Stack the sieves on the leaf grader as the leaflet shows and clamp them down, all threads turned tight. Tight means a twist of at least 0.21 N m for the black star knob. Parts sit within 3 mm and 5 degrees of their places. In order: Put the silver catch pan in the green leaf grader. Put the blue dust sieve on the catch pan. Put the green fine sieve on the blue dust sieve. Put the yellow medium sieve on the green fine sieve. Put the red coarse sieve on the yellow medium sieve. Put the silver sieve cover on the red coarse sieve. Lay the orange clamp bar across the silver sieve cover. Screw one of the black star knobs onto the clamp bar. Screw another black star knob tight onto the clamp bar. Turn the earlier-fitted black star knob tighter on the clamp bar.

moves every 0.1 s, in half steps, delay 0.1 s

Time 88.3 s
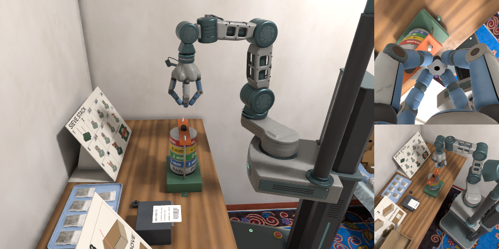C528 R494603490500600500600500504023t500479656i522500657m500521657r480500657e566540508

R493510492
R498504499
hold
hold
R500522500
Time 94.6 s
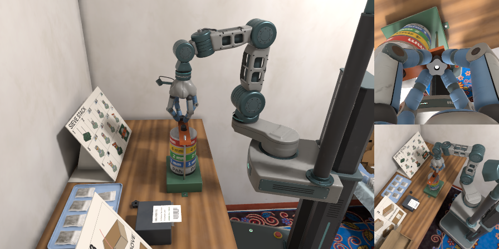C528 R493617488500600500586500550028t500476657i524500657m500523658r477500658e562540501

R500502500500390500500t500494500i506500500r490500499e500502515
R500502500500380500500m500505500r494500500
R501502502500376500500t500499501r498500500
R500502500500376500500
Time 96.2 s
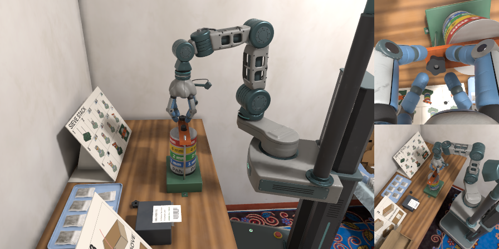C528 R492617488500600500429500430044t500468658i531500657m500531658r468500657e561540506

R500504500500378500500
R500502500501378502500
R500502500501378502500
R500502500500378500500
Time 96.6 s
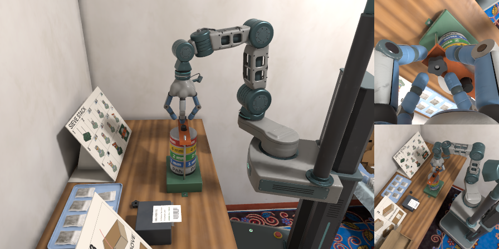C528 R492617488500600500509500400044t500468658i531500657m500531658r468500657e561540506

R500502500500378500500
R500502500500378500500
R502502499500380500500t500507500i495500501m500494500r506500500
R500504500500398500500t500512500i489500501m500488500r512500500
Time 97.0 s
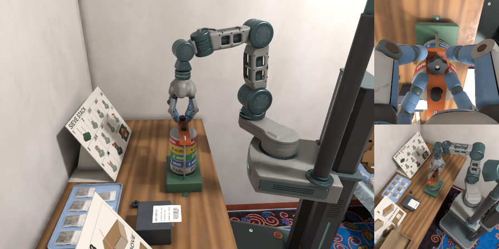C528 R492617488500600500583500444044t500468658i531500657m500531658r468500657e561540506

R500504500501422502500t500508500i489500500
R500504500501458502500t500507497i489500496m500489496r510500496
R500504500500486500500t500514492i479500488m500477487r521500488
R500504500500498500500t500521488i470500481m500469480r530500481
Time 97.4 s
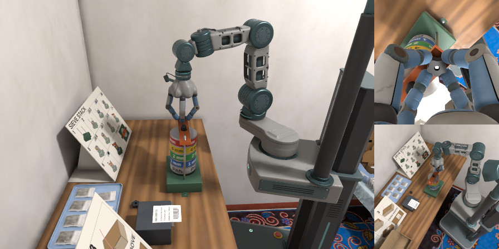C528 R492617488500600500600500498026t500478658i523500658m500523658r477500658e561540507

Rt500519490i472500483m500471482r528500483
R500500500t500516492i476500486m500474485r524500486
R500500500500514500500r525500486
R500500500500540500500i475500486
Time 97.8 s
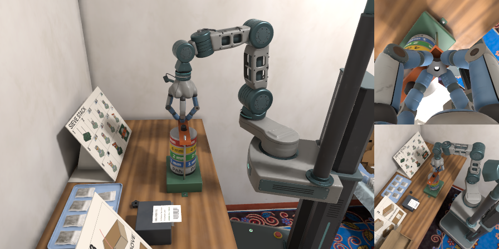C528 R492618488500600500600500499023t500479656i522500657m500522657r479500656e561540507

R500500500500568500500
R500500500500594500500t500518491i474500484m500472483r527500484
R500500500500610500500t500520489i470500481m500468480r530500481e502502506
R500500500500616500500t500522487i467500478m500465477r533500478
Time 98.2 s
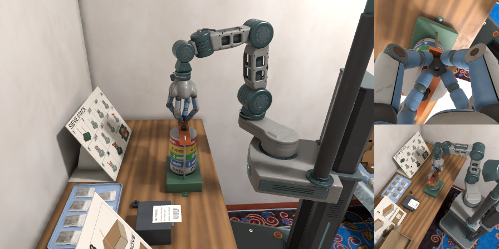C528 R493618488500600500589500455023t500479656i522500657m500522657r479500656e561540506

R500500500500616500500t500523487i465500477m500464475r535500477
R500500500500616500500i466500477
R500500500500616500500
R500500500500616500500
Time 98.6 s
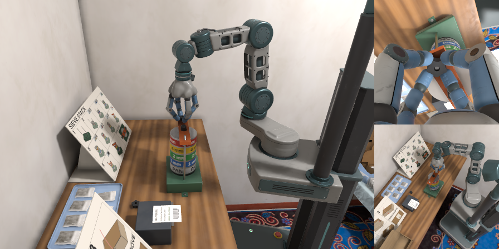C528 R493618488500600500527500404023t500480656i521500656m500522657r479500656e561540507

R499500498500616500500
R499500498500616500500
R498500501500616500500
R498500501500616500500
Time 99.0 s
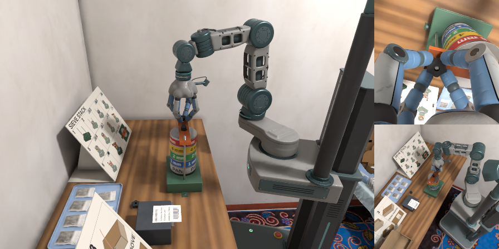C528 R493618488500600500446500416023t500479656i521500656m500521657r479500656e561540506

R498500501500614500500
R498500501500616500500
R498500501500616500500
R498498501500616500500e501500502
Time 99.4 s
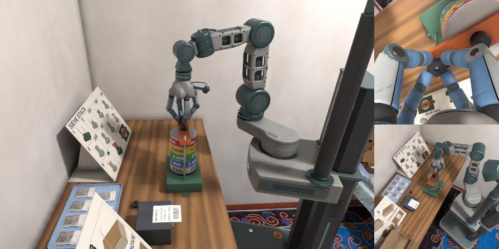C528 R493618488500600500401500483023t500479656i521500656m500521657r479500656e561540505

R498498501500616500500
R498500501500616500500
R498500501500616500500
R498498501500616500500
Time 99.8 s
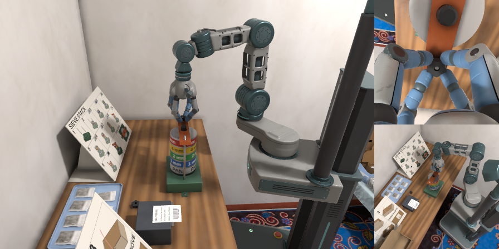C528 R493618488500600500421500562023t500479656i521500656m500521657r479500656e561540505

R498498501501616502500
R498498501501616502500
R498498501498616501500
R499498502498616501500e502500499
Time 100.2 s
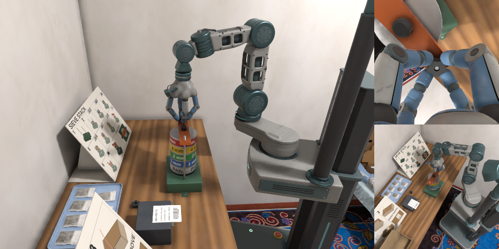C528 R493618488500600501493499600023t500479656i521500656m500521657r479500656e562540504

R499498502500616500500
R500498500500616500500
R500498500500604500500t500512494i481500490m500480489r519500490
R500498500500584500500t500499500i499500500m500499500r499500500
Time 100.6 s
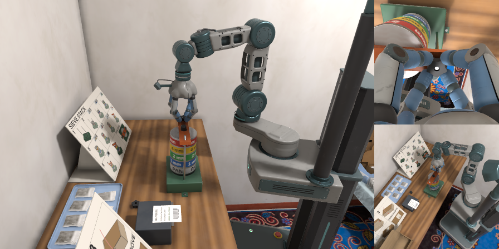C528 R493618488500600500570500572023t500480656i521500656m500522657r479500656e562540503

Rt500498500i502500500m500502500r498500500
R500498500500488500500t500496500i504500500m500504500r496500500
R500498500500438500500t500493500i507500500m500507500r493500500
R500500500500406500500t500493501i508500500m500508500r492500500
